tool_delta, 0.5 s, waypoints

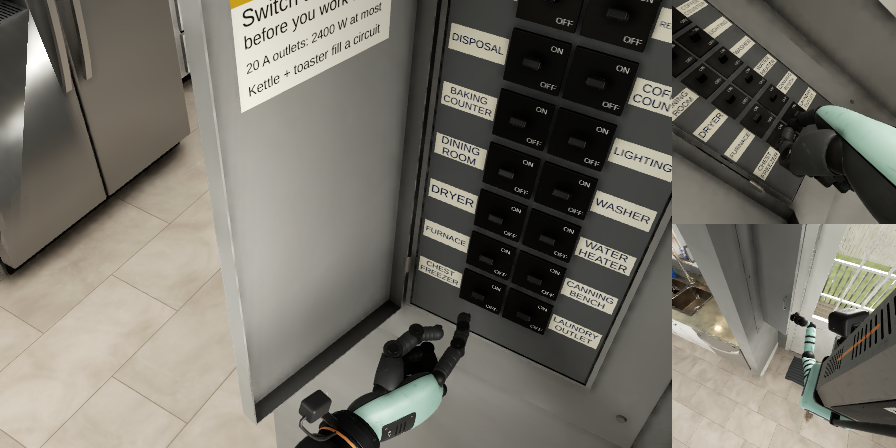R 84 633 489, 3 0 100, 100 0 -3, 0, tips 33 78 95, 26 110 121, 5 40 64, -11 38 58, -27 36 55. Base. Camera 1870, 1 70 72, 100 -1 0

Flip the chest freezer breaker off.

R508525539500500500500t500500500i500500500m500500500r500500500l500500500 B500500500
